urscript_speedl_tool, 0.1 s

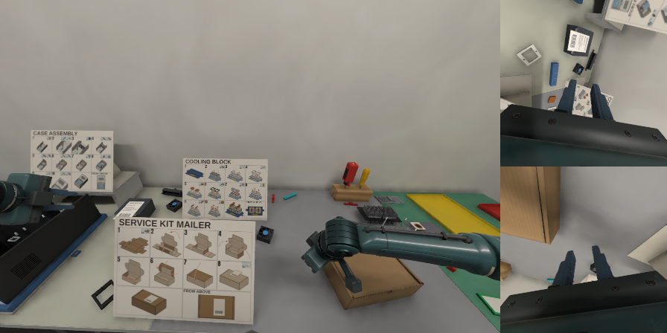R 195 505 303, 0 94 34, -82 19 -54, 30. L -521 326 365, 1 70 72, 1 -72 70, 26. Base. Camera 646, 0 50 86, 100 0 0

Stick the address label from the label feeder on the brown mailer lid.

speedl(in_tool([0.000, 0.000, 0.000, 0.00, 0.00, 0.00]), a=5) # right
rq_move(185) # right
speedl(in_tool([0.000, 0.000, 0.000, 0.00, 0.00, 0.00]), a=5) # left
rq_move(195) # left
set_base([0.016, 0.075, -0.03])
